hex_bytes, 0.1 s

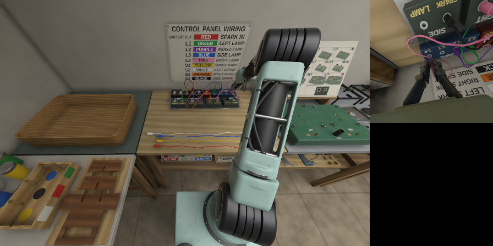R 341 479 736, 0 82 58, -100 0 0, 12. Base. Camera 565, 0 76 65, 100 0 0

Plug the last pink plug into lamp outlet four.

810808822800800800FFF800800800
